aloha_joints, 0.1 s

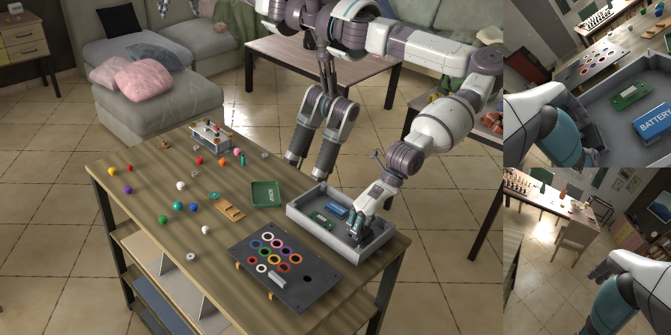R joints 114 98 -60 138 -97 99 -119, 419 -459 1312, -1 0 -100, 90 -44 -1, 119, tips 21 -14 152, 30 130 154, 6 130 155. L joints 108 100 -110 103 81 -34 8, 528 676 942, 0 0 -100, -100 -1 0, 42, tips 21 -26 153, 29 -88 155, 5 -88 155. Torso joints 516. Base. Camera 1390 1165 1862, -52 -61 -60, -76 65 0
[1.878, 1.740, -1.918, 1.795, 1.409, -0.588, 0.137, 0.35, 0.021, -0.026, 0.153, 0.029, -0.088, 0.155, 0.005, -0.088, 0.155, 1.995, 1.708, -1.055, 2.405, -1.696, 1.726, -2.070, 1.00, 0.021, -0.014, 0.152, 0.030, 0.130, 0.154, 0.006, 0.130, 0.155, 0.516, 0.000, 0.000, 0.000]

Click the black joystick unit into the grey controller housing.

[1.874, 1.737, -1.922, 1.791, 1.408, -0.582, 0.138, 0.23, 0.024, -0.064, 0.141, 0.029, -0.063, 0.147, 0.006, -0.075, 0.150, 1.995, 1.707, -1.055, 2.405, -1.696, 1.727, -2.070, 1.00, 0.021, -0.014, 0.152, 0.030, 0.130, 0.154, 0.006, 0.130, 0.155, 0.516, 0.000, 0.000, 0.000]
